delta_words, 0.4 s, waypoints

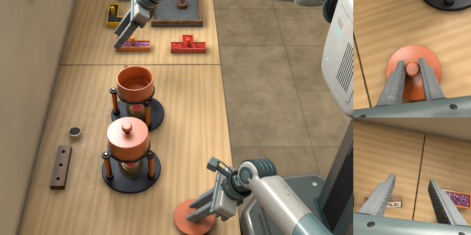R -195 981 1283, -58 82 -3, -5 0 100, 64. L 54 1086 659, -54 84 11, 21 0 98, 27. Base. Camera 1122, 1 73 68, 100 -1 0

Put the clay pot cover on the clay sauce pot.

R right 0 L left 2 up 40 away 3 close 6 B500500500
